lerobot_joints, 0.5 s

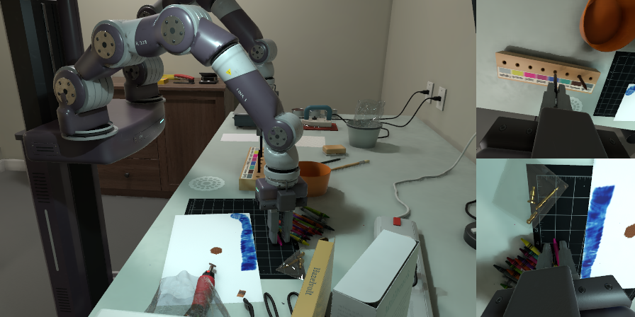R joints 17 50 17 71 0 41 55, 527 -328 20, 0 0 -100, -95 -32 0, 16. L joints -20 26 20 89 0 46 20, 461 42 139, 0 0 -100, 0 -100 0, 7. Torso joints 624. Base. Camera 539 -1031 442, -13 93 -34, 99 13 -1
{"right_j1.pos": 16.5, "right_j2.pos": 50.4, "right_j3.pos": 17.5, "right_j4.pos": 71.2, "right_j5.pos": -0.1, "right_j6.pos": 41.1, "right_j7.pos": 55.1, "right_grip.pos": 17, "left_j1.pos": -20.2, "left_j2.pos": 25.8, "left_j3.pos": 19.6, "left_j4.pos": 88.8, "left_j5.pos": -0.3, "left_j6.pos": 45.7, "left_j7.pos": 20.5, "left_grip.pos": 7, "t1.pos": 624.1, "forward.pos": 0.0, "left.pos": 0.0, "turn_left.pos": 0.0}

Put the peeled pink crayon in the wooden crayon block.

{"right_j1.pos": 16.4, "right_j2.pos": 50.8, "right_j3.pos": 17.7, "right_j4.pos": 71.0, "right_j5.pos": -0.1, "right_j6.pos": 40.6, "right_j7.pos": 55.2, "right_grip.pos": 7, "left_j1.pos": -20.2, "left_j2.pos": 25.8, "left_j3.pos": 19.6, "left_j4.pos": 88.8, "left_j5.pos": -0.3, "left_j6.pos": 45.7, "left_j7.pos": 20.5, "left_grip.pos": 7, "t1.pos": 624.1, "forward.pos": -0.1, "left.pos": 0.0, "turn_left.pos": 0.0}
